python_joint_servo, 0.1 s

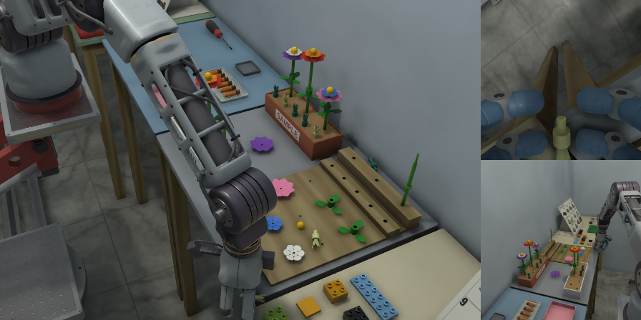R joints 72 61 71 1 48 -128, 496 -660 -1, 0 1 -100, 56 83 1, 23, tips 18 -19 131, 18 20 131, -18 19 130, -18 -19 131. Torso joints 408. Base. Camera 282 -1105 734, 33 69 -64, 90 -43 0
arm.servo_j([1.260, 1.073, 1.241, 0.010, 0.837, -2.238])
arm.gripper.move(0.023)
arm.move_thumb(0.018, -0.019, 0.131)
arm.move_index(0.018, 0.020, 0.131)
arm.move_middle(-0.018, 0.019, 0.130)
arm.move_ring(-0.018, -0.019, 0.131)
torso.move(0.408)
base.move(0.000, 0.000, 0.000)

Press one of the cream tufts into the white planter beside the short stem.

arm.servo_j([1.260, 1.071, 1.243, 0.010, 0.835, -2.238])
arm.gripper.move(0.019)
arm.move_thumb(0.018, -0.016, 0.131)
arm.move_index(0.018, 0.016, 0.131)
arm.move_middle(-0.018, 0.016, 0.130)
arm.move_ring(-0.018, -0.015, 0.131)
